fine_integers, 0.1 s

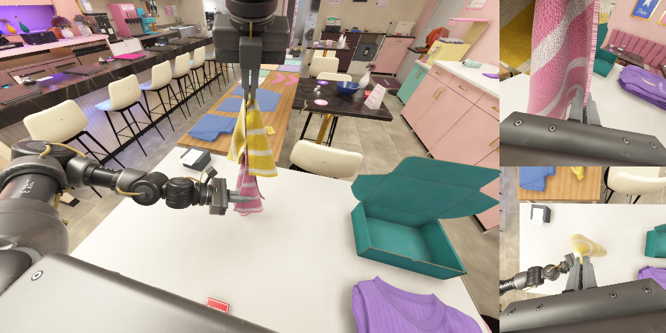R 472 114 538, 29 10 -95, 25 -97 -2, 3. L 434 114 207, 38 -86 -34, -91 -41 0, 3. Base. Head 15 45. Camera 129 22 674, 68 18 -71, 26 -97 0
47162,11436,53764,-30198,-3765,-4744,280,43447,11403,20737,18145,-11720,12707,290,0,0,0,2642,7852

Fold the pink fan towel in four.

47153,11438,53786,-30209,-3732,-4755,15,43422,11381,20763,18146,-11728,12729,0,-15,0,1,2644,7852
